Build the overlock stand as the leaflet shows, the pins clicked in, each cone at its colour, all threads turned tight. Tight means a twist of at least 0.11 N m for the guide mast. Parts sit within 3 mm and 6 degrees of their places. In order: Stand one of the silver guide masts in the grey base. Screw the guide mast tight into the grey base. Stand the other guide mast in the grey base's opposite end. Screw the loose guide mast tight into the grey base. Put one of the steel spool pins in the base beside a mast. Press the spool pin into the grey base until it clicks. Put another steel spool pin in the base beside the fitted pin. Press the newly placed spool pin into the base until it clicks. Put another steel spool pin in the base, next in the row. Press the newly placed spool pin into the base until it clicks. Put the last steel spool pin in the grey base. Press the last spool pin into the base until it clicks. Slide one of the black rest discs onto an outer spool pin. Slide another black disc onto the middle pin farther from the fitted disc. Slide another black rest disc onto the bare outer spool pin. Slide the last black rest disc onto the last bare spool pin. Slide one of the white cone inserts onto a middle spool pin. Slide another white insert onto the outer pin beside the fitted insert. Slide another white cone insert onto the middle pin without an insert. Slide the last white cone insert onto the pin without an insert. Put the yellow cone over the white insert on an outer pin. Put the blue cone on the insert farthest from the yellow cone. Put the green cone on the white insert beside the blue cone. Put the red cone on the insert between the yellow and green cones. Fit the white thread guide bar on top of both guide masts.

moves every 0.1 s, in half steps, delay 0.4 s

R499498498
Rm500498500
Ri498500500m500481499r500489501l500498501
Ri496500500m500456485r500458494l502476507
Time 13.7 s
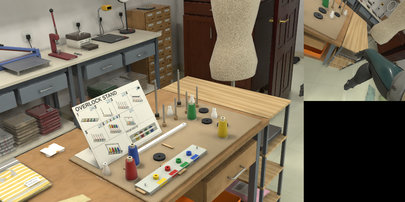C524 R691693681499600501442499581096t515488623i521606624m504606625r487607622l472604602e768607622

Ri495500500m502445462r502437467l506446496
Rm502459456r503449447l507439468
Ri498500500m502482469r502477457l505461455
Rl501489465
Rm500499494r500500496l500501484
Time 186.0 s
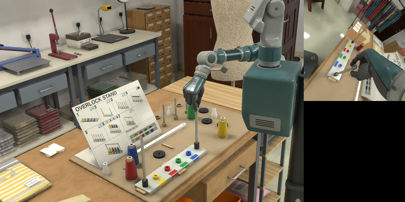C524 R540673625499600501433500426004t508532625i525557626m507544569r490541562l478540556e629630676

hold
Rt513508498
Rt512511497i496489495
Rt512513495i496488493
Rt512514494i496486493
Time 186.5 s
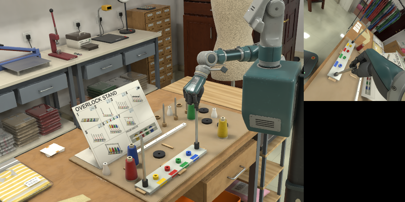C524 R540673625499600501433500426000t509538625i524550626m507544569r490541562l478540556e629630676

Rt512516494
Rt511517494
Ri502484494
Rt504501499i500501500
Rt504498499i500503500
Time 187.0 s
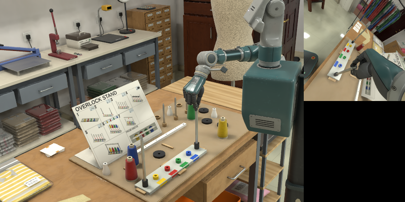C524 R540673625499600501433500426000t511534625i518553626m507544569r490541562l478540556e629630676

Rt504496500i500505500
Rt500497500
Rt493499500i505502500
Rt489503500i510498500
Rt488506500i511494500
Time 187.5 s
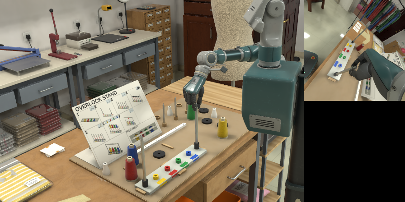C524 R540673625499600501433500426004t517532625i516557626m507544569r490541562l478540556e629630676

Rt493507500i506493500
Rt502510499i499490498
Rt510513498i493486495
Rt513514497i492485494
Rt514508498i495490496
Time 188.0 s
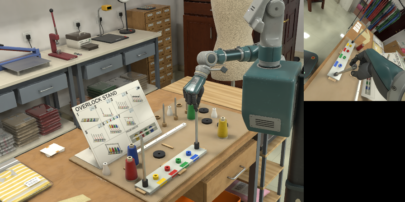C524 R540673625499600501433500426002t506533625i527556626m507544569r490541562l478540556e629630676

Ri498491497
Rt514512496i501491496
Rt513514495i498487494
Rt512515495i498486493
Rt511516494i498484493
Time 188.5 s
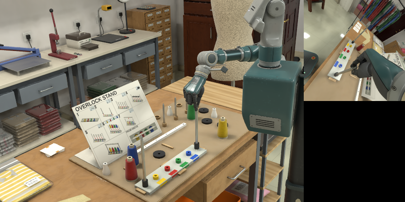C524 R540672625499600501433500426000t508536625i521553626m507544569r490541562l478540556e629630676

Rt511517494
hold
Rt510518494
Rt507498500i496503500
Rt507495500i495506500
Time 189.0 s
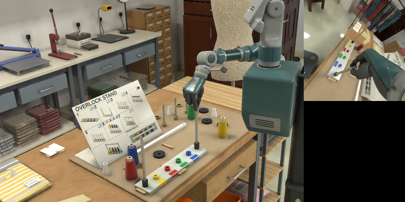C524 R540673625499600501433500426000t511535625i521553626m507544569r490541562l478540556e629630676

Rt506495500
Rt498498500i502503500
Rt490501500i508499500
Rt487505500i511495500
Rt491507500i509493500
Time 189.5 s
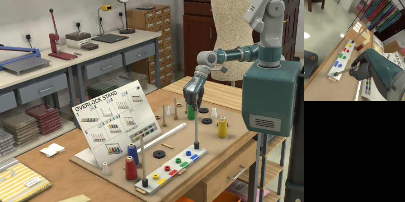C524 R540673625499600501433500426005t517531625i516558626m507544569r490541562l478540556e629630676

Rt499509499i502492498
Rt508512498i495488496
Rt513514497i492485494
Rt514508499i494490497
Rt514508498i496490496
